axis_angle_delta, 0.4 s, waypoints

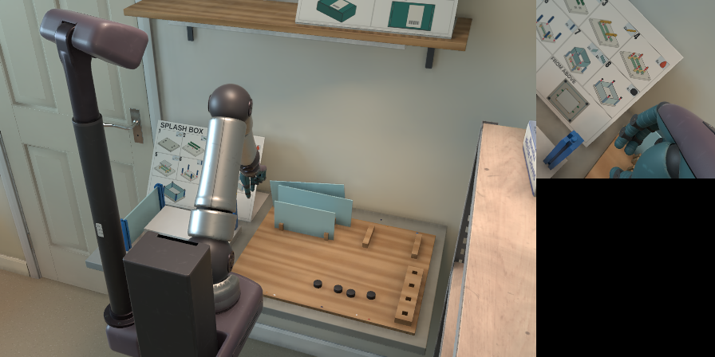R 627 134 183, 6 1 -100, 97 25 6, 21, tips 15 29 125, 24 64 126, 7 65 125, -10 40 66, -21 39 60. Base. Camera -816 -474 1202, 80 30 -53, 35 -94 -1

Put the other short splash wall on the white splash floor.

position: 5.8 -17.2 -2.8; rotation: -0.02 0.00 -1.00 15.0; thumb: 0.0 0.0 0.0; index: 0.0 0.0 0.0; middle: 0.0 0.0 0.0; ring: 0.0 0.0 0.0; little: 0.0 0.0 0.0
